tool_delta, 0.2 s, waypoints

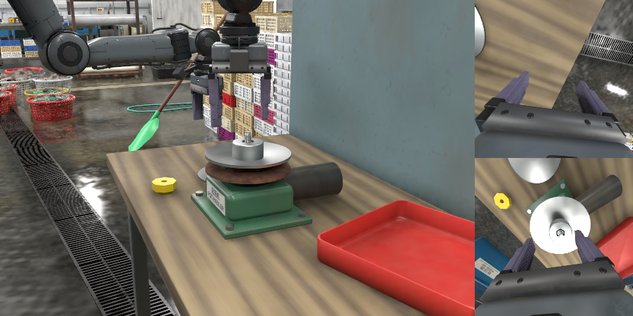R 3 186 879, 0 100 2, 100 0 -2, 79. L -85 299 1321, 0 100 0, -52 0 85, 94. Camera 380, 0 30 95, 100 0 0

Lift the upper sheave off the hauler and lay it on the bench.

R494513517500499498500 L500500500
